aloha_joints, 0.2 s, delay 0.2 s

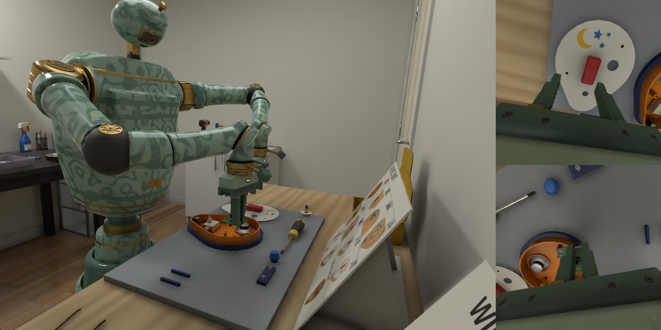R joints 74 21 -75 91 106 -117 -66, 493 -78 871, 0 0 -100, -16 -99 0, 11. L joints 109 52 -126 120 102 -74 90, 407 248 861, 0 0 -100, 2 -100 0, 56. Torso joints 304. Base. Camera 795 -705 1150, -40 90 -19, 91 42 4
[1.908, 0.904, -2.205, 2.091, 1.782, -1.287, 1.566, 0.51, 1.287, 0.373, -1.313, 1.593, 1.853, -2.047, -1.146, 0.10, 0.304, 0.000, 0.000, 0.000]

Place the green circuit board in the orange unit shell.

[1.908, 0.903, -2.205, 2.091, 1.782, -1.287, 1.566, 0.51, 1.251, 0.309, -1.290, 1.617, 1.847, -2.110, -1.693, 0.00, 0.304, 0.000, 0.000, 0.000]
